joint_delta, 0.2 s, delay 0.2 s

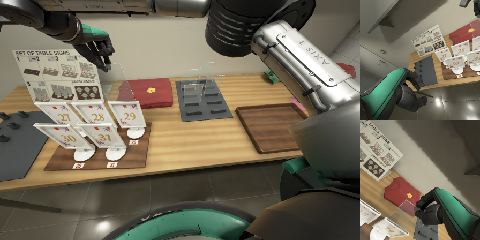R joints 110 -2 -95 73 -115 94 -97, 534 93 353, 10 -15 -98, 97 -21 13, 0, tips 15 44 124, 25 53 125, 6 53 125, -11 43 56, -22 42 51. L joints 110 116 -58 123 98 -101 19, 244 472 452, -2 0 -100, -98 -21 2, 22, tips 15 -28 124, 24 -65 125, 6 -65 125, -10 -40 66, -21 -39 60. Torso joints 356. Base. Head -17 48. Camera 89 -22 560, 62 -19 -76, -29 -96 1

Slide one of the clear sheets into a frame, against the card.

R511507486563473514557500t506540474i493478488m497476483r500500500l500500500 L494502503501501504500501t500500500i500500500m500500500r500499499l500500500 B500500500
